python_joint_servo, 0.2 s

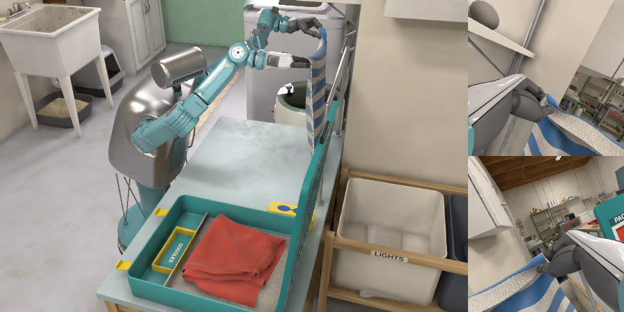R joints 152 27 -82 68 62 -61 112, 739 -128 1284, 69 64 -32, 72 -67 20, 0, tips 15 40 125, 21 50 125, 7 49 125. L joints 142 22 -62 69 46 -73 109, 739 127 1283, 73 -60 -32, -67 -72 -19, 0, tips 17 -45 122, 21 -55 126, 4 -51 124. Torso joints 68. Base. Camera 978 -1509 1893, -28 77 -57, 95 32 -4
right.servo_j([2.648, 0.465, -1.425, 1.190, 1.088, -1.069, 1.947])
right.gripper.move(0.000)
right.move_thumb(0.015, 0.040, 0.125)
right.move_index(0.021, 0.050, 0.125)
right.move_middle(0.007, 0.049, 0.125)
left.servo_j([2.471, 0.388, -1.086, 1.204, 0.804, -1.280, 1.908])
left.gripper.move(0.000)
left.move_thumb(0.017, -0.045, 0.122)
left.move_index(0.021, -0.055, 0.126)
left.move_middle(0.004, -0.051, 0.124)
torso.move(0.068)
base.move(0.000, 0.000, 0.000)

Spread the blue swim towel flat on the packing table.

right.servo_j([2.642, 0.396, -1.410, 1.038, 1.073, -0.993, 1.872])
right.move_thumb(0.020, 0.079, 0.104)
right.move_index(0.018, 0.025, 0.112)
right.move_middle(0.005, 0.037, 0.118)
left.servo_j([2.487, 0.331, -1.079, 1.061, 0.774, -1.181, 1.858])
left.move_thumb(0.020, -0.073, 0.107)
left.move_index(0.019, -0.031, 0.113)
left.move_middle(0.005, -0.043, 0.119)
